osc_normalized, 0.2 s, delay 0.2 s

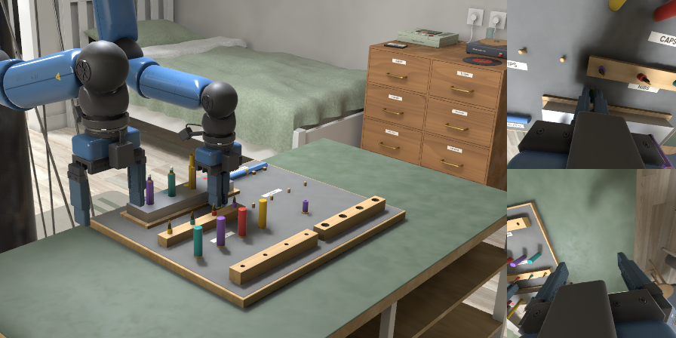R 611 -187 1015, 0 0 -100, 0 -100 0, 94. L 455 206 860, 0 -1 -100, 0 -100 1, 11. Base. Camera 1453 -784 1474, -63 69 -36, 73 68 3

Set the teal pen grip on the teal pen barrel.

[0.000, 0.000, 0.000, 0.000, 0.000, 0.000, -1.00, -0.017, -0.026, 0.105, -0.003, -0.002, 0.284, 0.83, 0.000, 0.000, 0.000]
